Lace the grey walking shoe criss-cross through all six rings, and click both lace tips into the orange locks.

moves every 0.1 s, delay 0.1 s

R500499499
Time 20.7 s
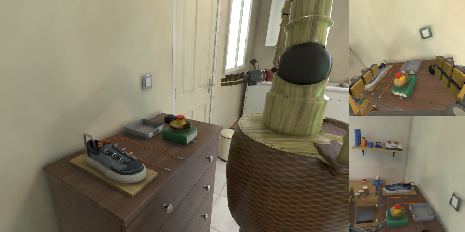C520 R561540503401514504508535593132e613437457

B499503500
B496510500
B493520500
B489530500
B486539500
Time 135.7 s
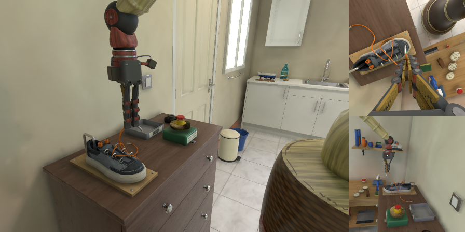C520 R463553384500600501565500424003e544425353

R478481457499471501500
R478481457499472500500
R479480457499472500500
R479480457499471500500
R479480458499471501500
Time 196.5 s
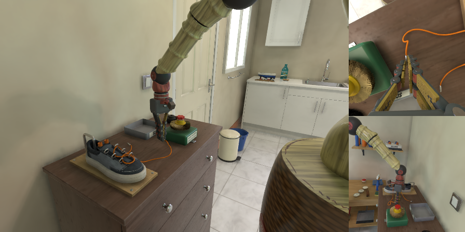C520 R482598452500600499423500436004e540464392

R478511501501477501500
R474511503501479500500
R471509505501481500500
R473506506500485501500
R479505505500488501500
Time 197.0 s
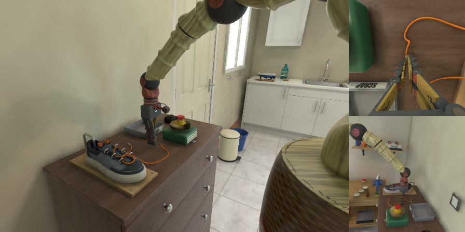C520 R470604453501600500454500411004e532473394

R485505504500493501500
R490504502500497501510
R495503500
hold
R501499499
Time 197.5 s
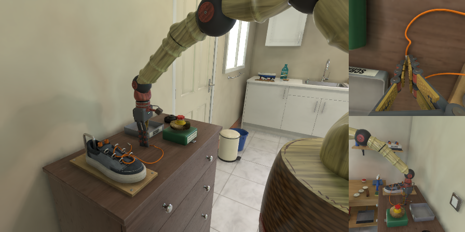C520 R462607455500600499465499406004e528480396

hold
hold
Re500511498
hold
hold
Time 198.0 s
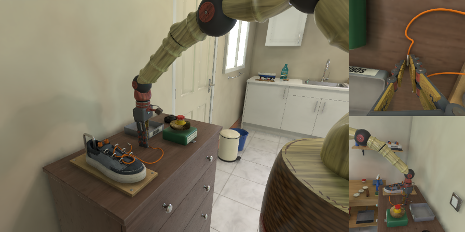C520 R462607456500600499465499406015e528480396

hold
hold
R501490499501513500503
R501481499501528499503
R500476499501542499503
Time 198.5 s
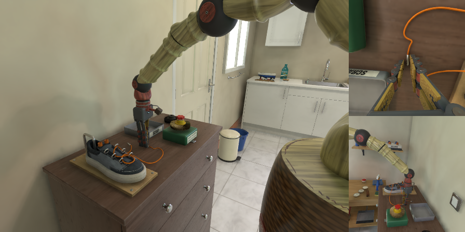C520 R462606455500600499460499409016e528480396

R502479498500549499500
R502482498500553500500
R503483499500555500500
R505484497500555500500
R507484497500555499500
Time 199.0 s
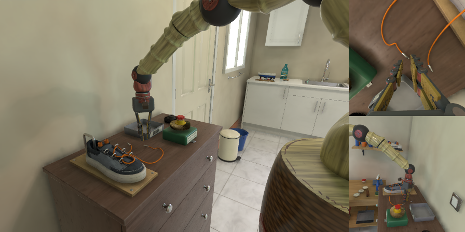C520 R463596455500600500402500478019e530473394

R510487495500554499500
R512489494500554499500
R513492493501555500500
R513493494501555500500
R514497494500555499500
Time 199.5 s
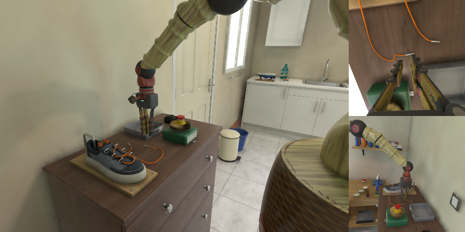C520 R467591453500600500426500567019e533467393

R514500493500554499500
R513505494500554499500
R510508495501553500500
R508514496500547500500
R505517497500537500500
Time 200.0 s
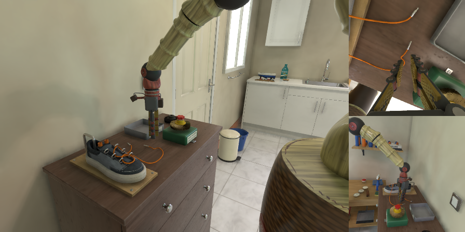C520 R473594451500600500510500600019e536464392

R503513498500522499500
Re501517497
hold
hold
hold
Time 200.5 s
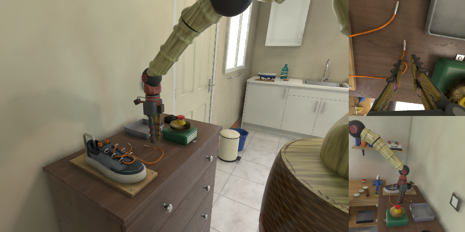C520 R474599451500600500536500593019e536468392

hold
hold
R500498498
R501498497
hold
